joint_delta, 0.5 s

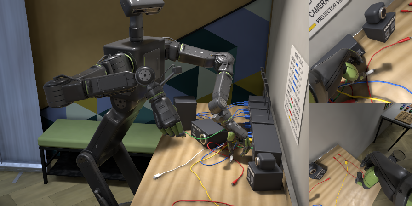R joints 111 95 -100 125 -108 72 -82, 424 -393 289, 28 47 -84, 60 -77 -22, 8, tips 18 31 106, 18 64 108, 6 44 74, -10 40 66, -21 39 60. L joints 81 18 -113 94 -145 63 -73, 515 12 43, 2 -10 -99, -100 -7 -2, 30, tips 15 -25 124, 24 -69 126, 7 -69 126, -10 -40 65, -21 -39 59. Torso joints 461. Base. Camera 845 -1393 794, -44 83 -35, 89 46 0

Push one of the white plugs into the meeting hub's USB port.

R500500500500500500500499t500500500i500500500m500500500r500500500l501500499 L466427468506393648604501t500500500i500500500m500500500r500500500l500500499 B500500500
